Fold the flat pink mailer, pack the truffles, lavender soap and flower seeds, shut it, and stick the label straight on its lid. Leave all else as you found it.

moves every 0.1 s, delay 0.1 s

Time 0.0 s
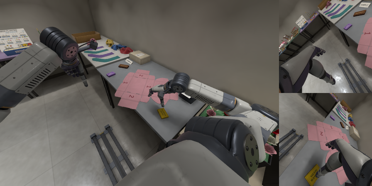C544 R524614356500600500437500578096t515488623i521606624m504606625r487607622l472604602e613581300 L423572354500600500563500422096t515512623i521394624m504394625r487393622l472396602e398551267 E461544

hold
B502500497
B507500490
B515500481
B523500471
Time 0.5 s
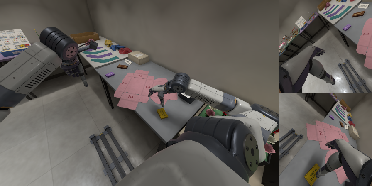C544 R524614356500600500437500578096t515488623i521606624m504606625r487607622l472604602e612581301 L423571354500600500563500422096t515512623i521394624m504394625r487393622l472396602e398552266 E461544

B530501461
B536503452
B541504445
B545505438
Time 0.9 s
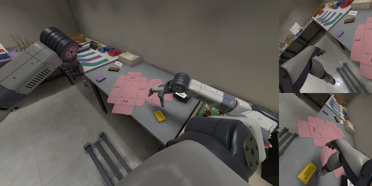C544 R524614356500600500437500578096t515488623i521606624m504606625r487607622l472604602e613581301 L423572354500600500563500422096t515512623i521394624m504394625r487393622l472396602e399552263 E461544

B548509432
B551512427
B552514424
B552518421
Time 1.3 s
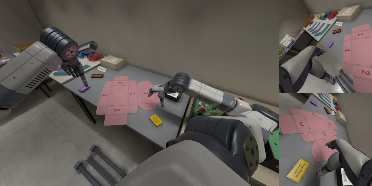C544 R524614356500600500437500578096t515488623i521606624m504606625r487607622l472604602e613581302 L423572354500600500563500422096t515512623i521394624m504394625r487393622l472396602e400551263 E461544

B550521420
B547523421
B543524421
B538525424
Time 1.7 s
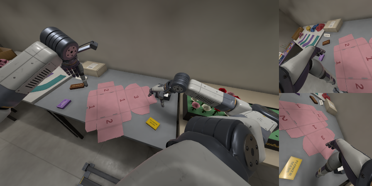C544 R524614356500600500437500578096t515488623i521606624m504606625r487607622l472604602e613581300 L423572354500600500563500422096t515512623i521394624m504394625r487393622l472396602e399551267 E461544

B533525428
B528523433
B523521439
B519519446
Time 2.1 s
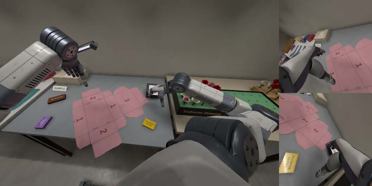C544 R524614356500600500437500578096t515488623i521606624m504606625r487607622l472604602e613581303 L423572354500600500563500422096t515512623i521394624m504394625r487393622l472396602e400551265 E461544

B515516455
B511513463
B507510473
B504507482
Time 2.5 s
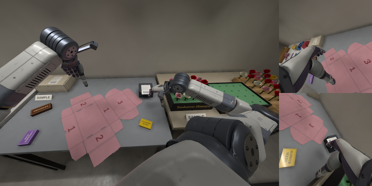C544 R524614356500600500437500578096t515488623i521606624m504606625r487607622l472604602e613581300 L423572354500600500563500422096t515512623i521394624m504394625r487393622l472396602e399551267 E461544

B502503492
hold
B500500499
B500501497
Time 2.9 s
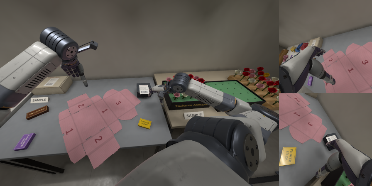C544 R524614356500600500437500578096t515488623i521606624m504606625r487607622l472604602e613581300 L423572354500600500563500422096t515512623i521394624m504394625r487393622l472396602e398551267 E461544

B501502495
B502502494
B502502493
B502503492
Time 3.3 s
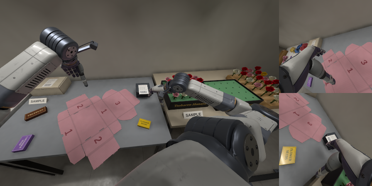C544 R524614356500600500437500578096t515488623i521606624m504606625r487607622l472604602e613581301 L423571354500600500563500422096t515512623i521394624m504394625r487393622l472396602e398552267 E461544

B502504491
B502504490
B503503489
B503504488
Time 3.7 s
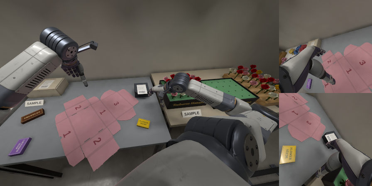C544 R524614356500600500437500578096t515488623i521606624m504606625r487607622l472604602e613581301 L423572354500600500563500422096t515512623i521394624m504394625r487393622l472396602e398552267 E461544

B502505487
B502504486
B503504486
B503504486
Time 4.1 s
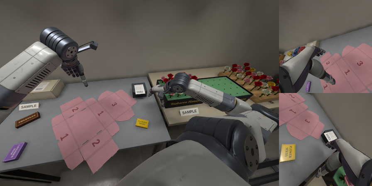C544 R524614356500600500437500578096t515488623i521606624m504606625r487607622l472604602e613581301 L423572354500600500563500422096t515512623i521394624m504394625r487393622l472396602e398551267 E461544

B502505486
B502505486
B503504486
B502504486
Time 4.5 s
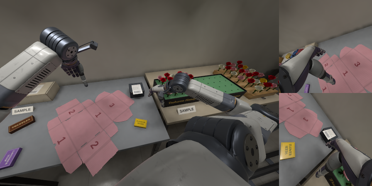C544 R524614356500600500437500578096t515488623i521606624m504606625r487607622l472604602e613581300 L423572354500600500563500422096t515512623i521394624m504394625r487393622l472396602e398551267 E461544

B501504487
B502504487
B502503488
B502503489
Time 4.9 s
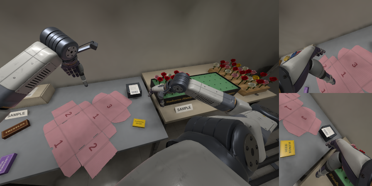C544 R524614356500600500437500578096t515488623i521606624m504606625r487607622l472604602e613581301 L423572354500600500563500422096t515512623i521394624m504394625r487393622l472396602e398551267 E461544

B501503489
B501503490
B501502492
B501502493
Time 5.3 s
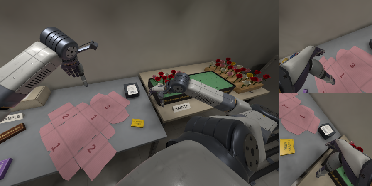C544 R524614356500600500437500578096t515488623i521606624m504606625r487607622l472604602e613581301 L423572354500600500563500422096t515512623i521394624m504394625r487393622l472396602e398552267 E461544

B501502494
B500501495
B500501496
hold
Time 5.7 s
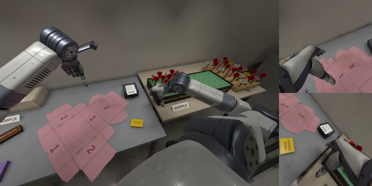C544 R524614356500600500437500578096t515488623i521606624m504606625r487607622l472604602e613581301 L423572354500600500563500422096t515512623i521394624m504394625r487393622l472396602e398551267 E461544

hold
hold
B500500499
hold
